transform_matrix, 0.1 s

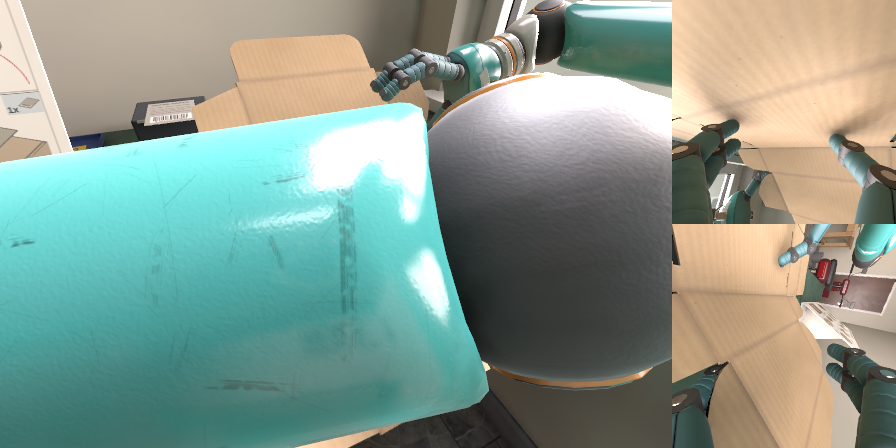R 507 -292 896, 13 90 -41, -18 42 89, 96, tips 0 -59 145, 12 55 147, -12 55 147. L 354 -207 822, 59 -41 -70, 52 85 -6, 98, tips 0 59 145, 12 -56 147, -12 -56 147. Base. Head -27 38. Camera 184 -39 1035, 70 -36 -62, -45 -89 0
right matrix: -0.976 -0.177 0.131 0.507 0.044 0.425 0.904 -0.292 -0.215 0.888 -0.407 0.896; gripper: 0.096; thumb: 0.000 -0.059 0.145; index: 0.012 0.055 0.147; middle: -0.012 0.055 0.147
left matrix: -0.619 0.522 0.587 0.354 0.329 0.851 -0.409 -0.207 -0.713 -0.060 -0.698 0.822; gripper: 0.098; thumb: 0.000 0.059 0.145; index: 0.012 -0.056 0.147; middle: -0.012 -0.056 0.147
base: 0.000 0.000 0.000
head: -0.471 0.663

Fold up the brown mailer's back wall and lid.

right matrix: -0.893 -0.445 0.066 0.477 -0.130 0.395 0.910 -0.294 -0.431 0.804 -0.410 0.914; gripper: 0.080; thumb: 0.000 -0.053 0.146; index: 0.012 0.055 0.146; middle: -0.012 0.055 0.146
left matrix: -0.640 0.520 0.566 0.353 0.323 0.850 -0.417 -0.206 -0.697 -0.084 -0.712 0.808; gripper: 0.083; thumb: 0.000 0.053 0.146
